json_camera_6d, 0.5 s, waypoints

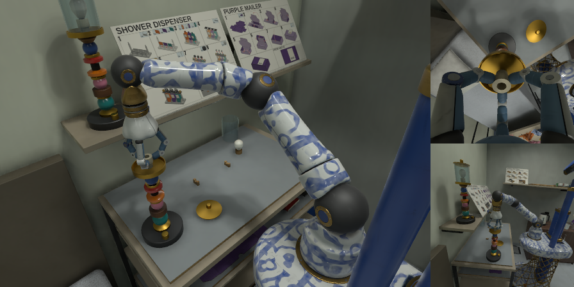R -186 50 750, 5 84 54, 89 21 -40, 25, tips 0 -22 132, 17 10 132, -17 10 132. Base. Camera 734, -5 -84 -54
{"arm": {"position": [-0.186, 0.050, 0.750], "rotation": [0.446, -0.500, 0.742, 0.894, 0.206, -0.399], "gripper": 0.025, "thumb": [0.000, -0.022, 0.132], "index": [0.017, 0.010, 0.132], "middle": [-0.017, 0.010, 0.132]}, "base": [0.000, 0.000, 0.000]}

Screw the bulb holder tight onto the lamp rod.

{"arm": {"position": [-0.186, 0.049, 0.750], "rotation": [0.983, -0.132, 0.126, 0.177, 0.523, -0.834], "gripper": 0.010, "thumb": [0.000, -0.018, 0.130], "index": [0.012, 0.007, 0.129], "middle": [-0.012, 0.007, 0.129]}, "base": [0.000, 0.000, 0.000]}
